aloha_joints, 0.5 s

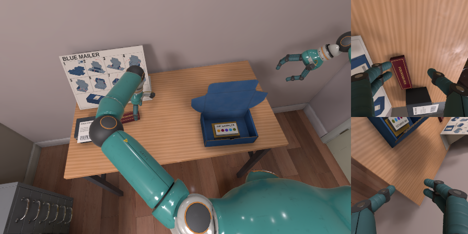R joints 87 70 -47 70 112 -80 -32, 628 -270 223, 22 56 -80, 55 61 57, 59, tips 0 -39 145, 12 38 146, -12 37 146. L joints 111 72 -104 70 102 -81 14, 569 438 110, -6 19 -98, -99 7 8, 75, tips 0 47 146, 12 -45 147, -12 -45 147. Torso joints 435. Base. Camera 40 252 880, 52 0 -85, -8 -100 -5
[1.940, 1.256, -1.819, 1.224, 1.784, -1.410, 0.248, 0.59, 0.000, 0.047, 0.146, 0.012, -0.045, 0.147, -0.012, -0.045, 0.147, 1.514, 1.213, -0.813, 1.214, 1.952, -1.393, -0.558, 0.47, 0.000, -0.039, 0.145, 0.012, 0.038, 0.146, -0.012, 0.037, 0.146, 0.435, 0.000, 0.000, 0.000]

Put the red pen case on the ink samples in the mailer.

[1.880, 1.226, -1.783, 0.931, 1.786, -1.403, 0.250, 0.60, 0.000, 0.047, 0.145, 0.012, -0.045, 0.147, -0.012, -0.045, 0.147, 1.513, 1.214, -0.812, 1.214, 1.953, -1.393, -0.559, 0.47, 0.000, -0.039, 0.145, 0.012, 0.037, 0.146, -0.012, 0.038, 0.146, 0.435, 0.000, 0.000, 0.000]
